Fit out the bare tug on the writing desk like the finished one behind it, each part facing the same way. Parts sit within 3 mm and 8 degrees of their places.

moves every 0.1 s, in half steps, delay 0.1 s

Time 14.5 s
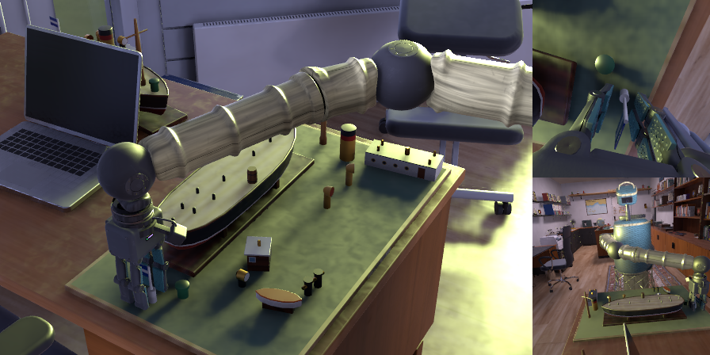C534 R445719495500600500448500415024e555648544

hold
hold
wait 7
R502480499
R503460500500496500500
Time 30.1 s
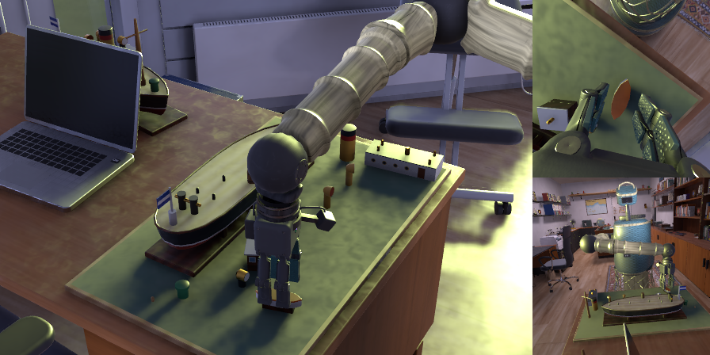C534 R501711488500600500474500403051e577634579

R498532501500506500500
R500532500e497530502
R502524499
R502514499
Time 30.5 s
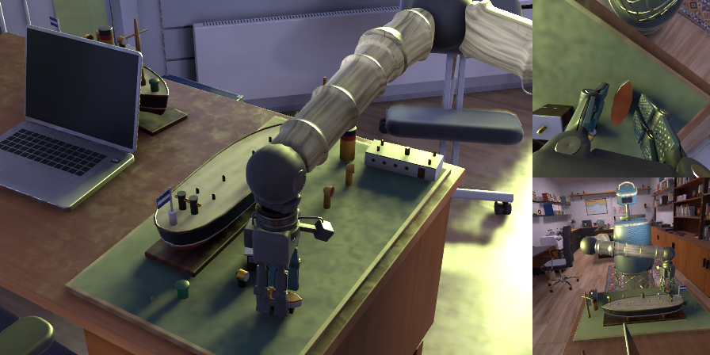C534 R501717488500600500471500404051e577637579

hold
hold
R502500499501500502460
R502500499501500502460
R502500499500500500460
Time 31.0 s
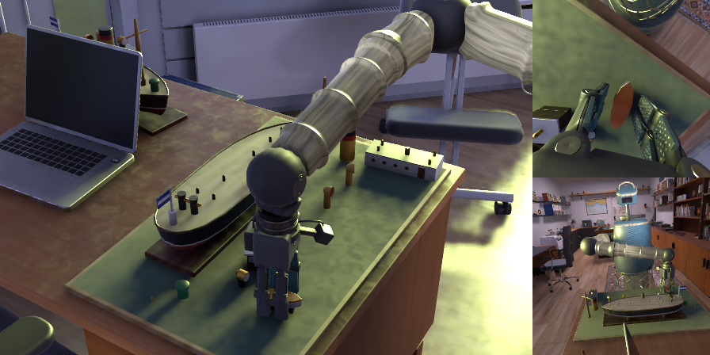C534 R501717488500600500471500404051e577637579

R502502499500502500463
hold
R500502497500500500500
hold
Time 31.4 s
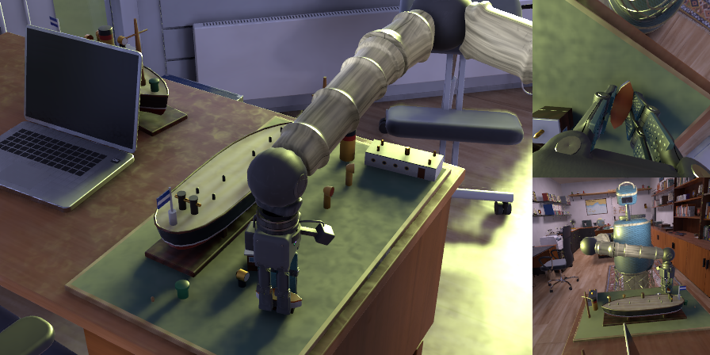C534 R501717488500600500471500404026e577637579

hold
R502502499
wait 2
R502480499
R500458503e506488505
R492442516500502500500e513482511
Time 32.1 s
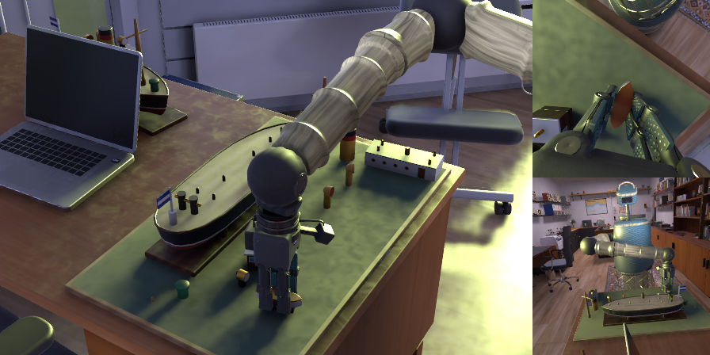C534 R501716488500600500471500404026e577636579

R479440532500506500500e514484512
R465440555500508500500e515486514
R456442569500510500500e516488515
R452444577500512500500e519484516
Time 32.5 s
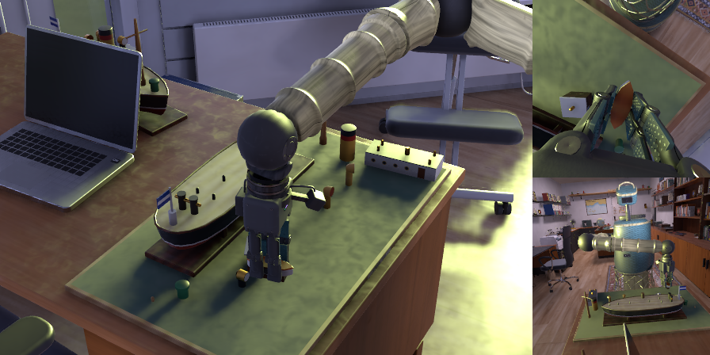C534 R495702497500600500467500406026e581630582

R451444580500512500500e511486509
R450444581501512502500e510488507
R450450581501512502500e505492504
R448464585501512502500
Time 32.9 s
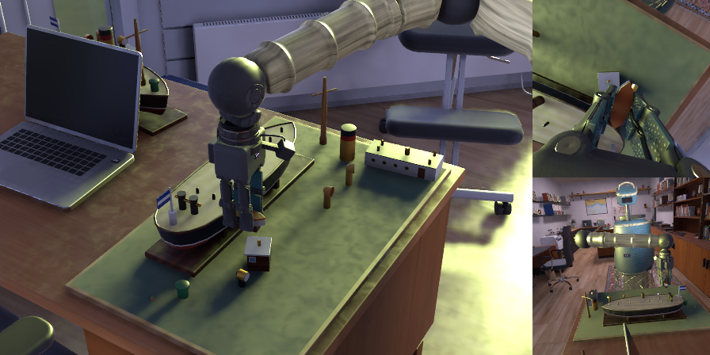C534 R484689515500600500458500409026e584625583

R446480589503514500500e495506496
R448502585503514500500e489524495
R452520574501512502500e486532495
R469534549e488534497
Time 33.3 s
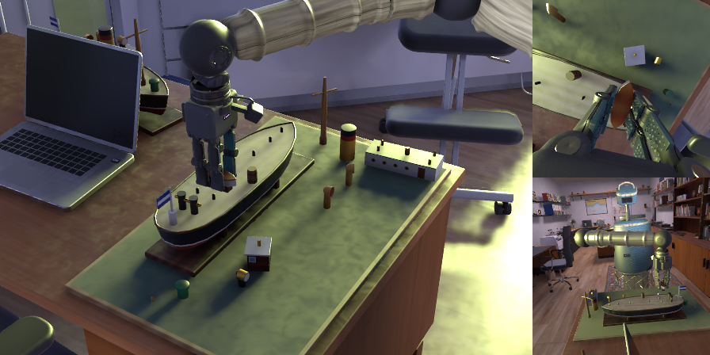C534 R472686533500600500449500414026e583627583

R486540522501504502500
R496528505
hold
hold
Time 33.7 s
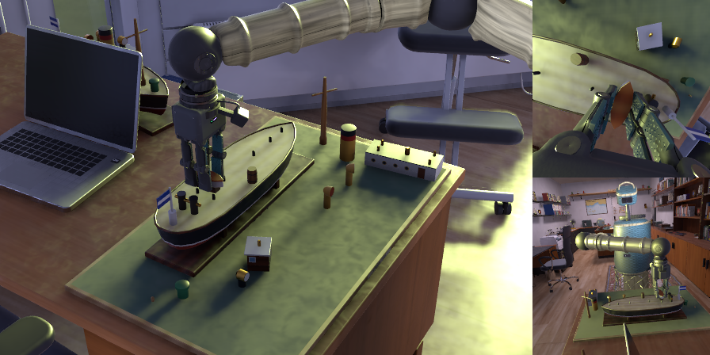C534 R469692539500600500447500415026e582629583

hold
hold
R500504497500498500500
R500506497
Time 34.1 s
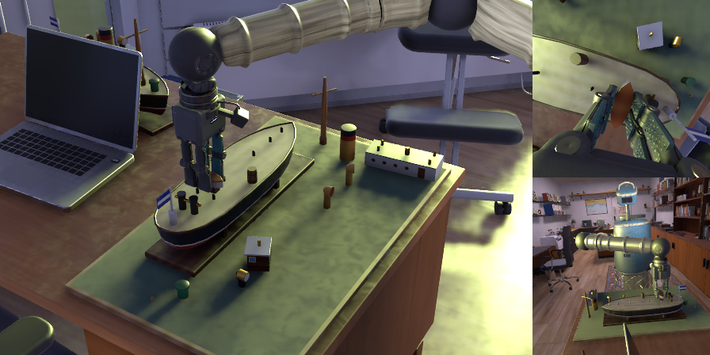C534 R469692539500600500447500415026e582629583

R502508499
R502510499
R502510499
R500512497
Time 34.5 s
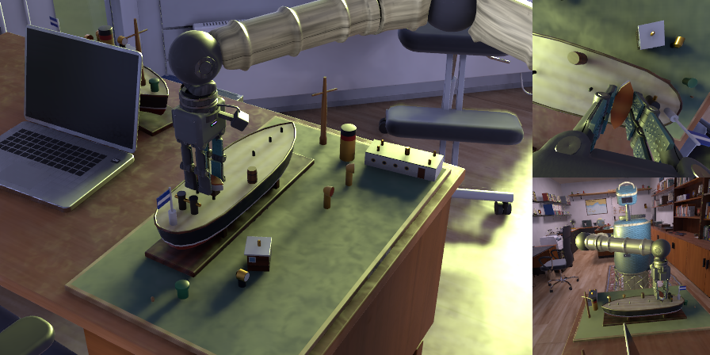C534 R469694539500600500448500415026e582630583

R502512499
R503514498
R503510498
R502510496
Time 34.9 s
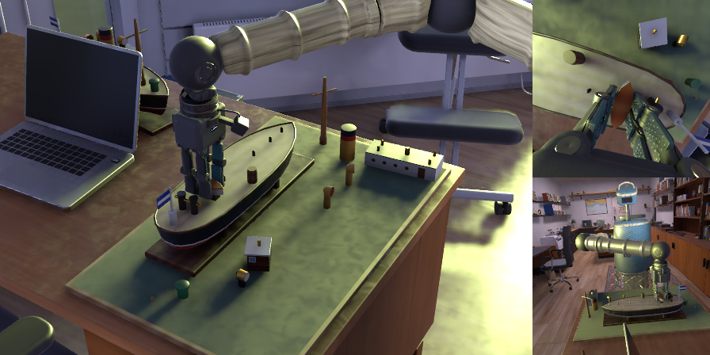C534 R469696539499600500448500415026e582631583

Re493522497
hold
hold
R502500499500500500500
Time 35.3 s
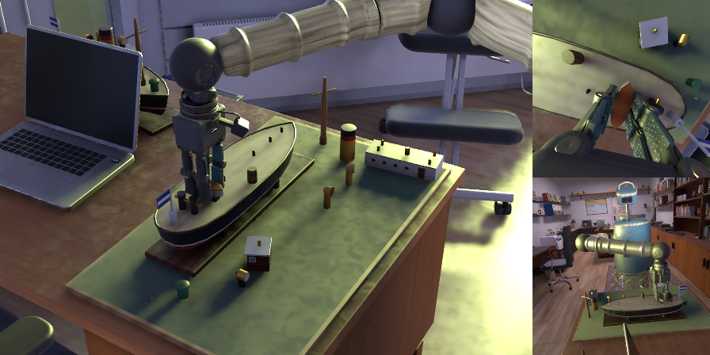C534 R469697539499600500448500415026e582632583

hold
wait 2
R502500499500500500516
hold
hold
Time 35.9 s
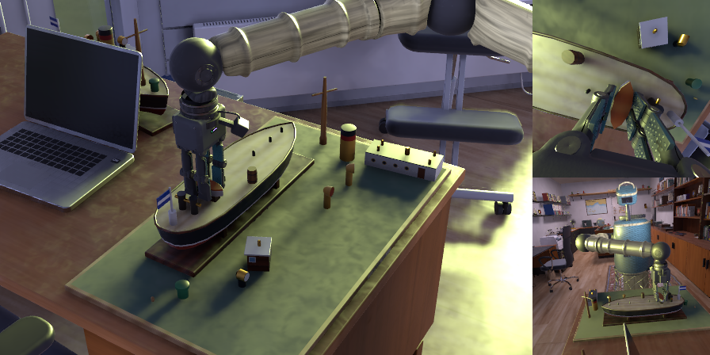C534 R469697539500600500448500415038e582632583

hold
hold
R502484496
R501462494500498500500
R498434484500492500500e488482484
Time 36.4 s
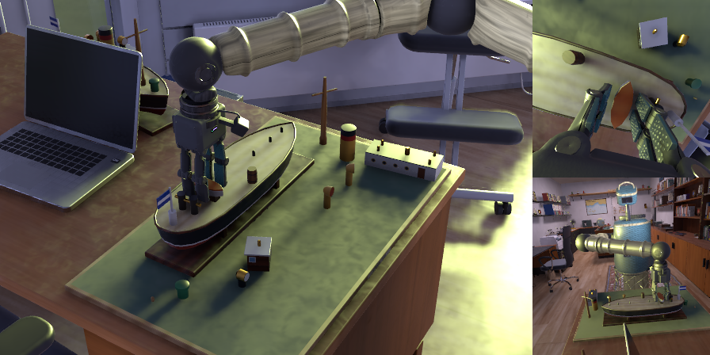C534 R469695539500600500448500415042e582629583

R494414467500486500505e484474475
R488422442500474500500e471474459
R483444421502462499500e459484446
R477472403502452499500e451502439
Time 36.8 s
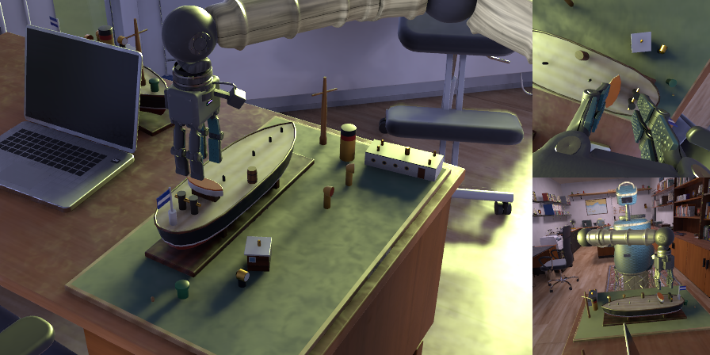C534 R467678530500600500461500408047e577622575

R473490394500446500500e448512434
R473500394500448500500e448518431
R476504399500450500500e452518434
R482520417500460500500e463526448
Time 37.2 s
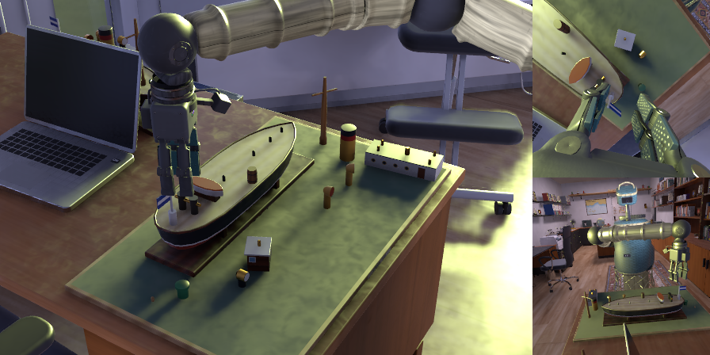C534 R461676511500600500494500400047e570623565

R488542442500472500500e473534466
R493572466500482500500e479550481
R495596479498488501500e483562493
R497606485498492501500e486566498
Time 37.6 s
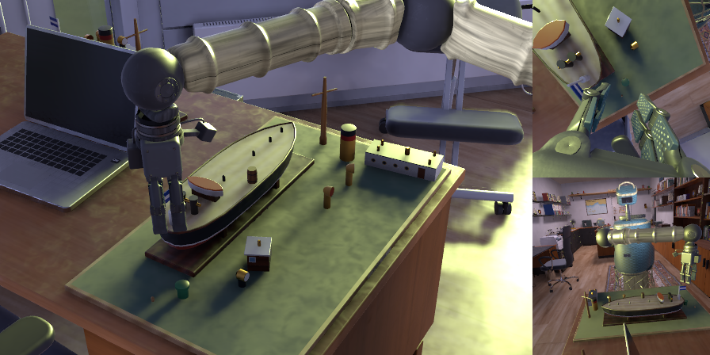C534 R458685497500600501518501402047e563628556

R499606488e489566498
R501590492500498500500e489558495
R502568496e492546496
R502536499
